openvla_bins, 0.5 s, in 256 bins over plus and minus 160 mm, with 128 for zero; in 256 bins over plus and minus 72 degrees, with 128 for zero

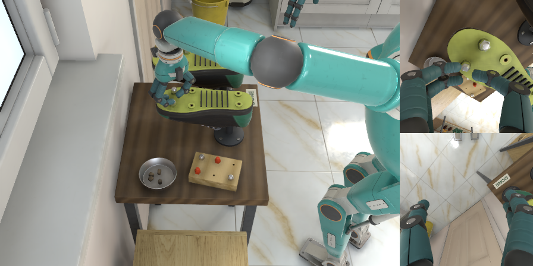R 308 -368 1228, 0 64 77, -65 58 -48, 126, tips 0 -75 146, 12 74 147, -12 74 147. L -70 -90 1103, 0 64 77, 82 -43 36, 14, tips 0 17 130, 12 -16 132, -12 -12 130. Base. Camera 971, 1 -64 -77

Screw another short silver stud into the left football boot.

128 128 128 128 128 128 255 128 128 128 128 128 128 128 128 128 182 162 88 128 101 96 28 128 128 128 128 129 127 128 127 128 128 128 128
